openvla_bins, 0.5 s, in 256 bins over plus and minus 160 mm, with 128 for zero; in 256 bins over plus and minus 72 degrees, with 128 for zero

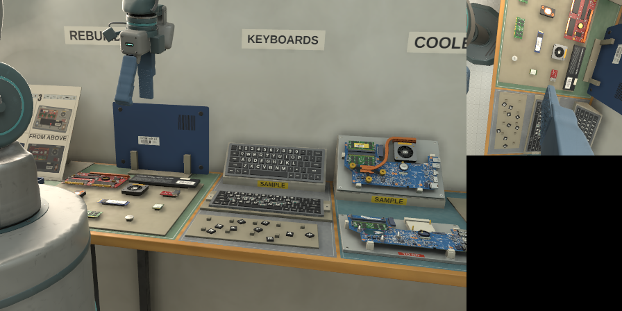R -202 -142 958, -6 88 47, 27 -44 86, 90. Base. Camera 427, 2 -96 -27

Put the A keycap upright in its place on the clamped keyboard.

180 136 85 139 198 161 255 128 128 128
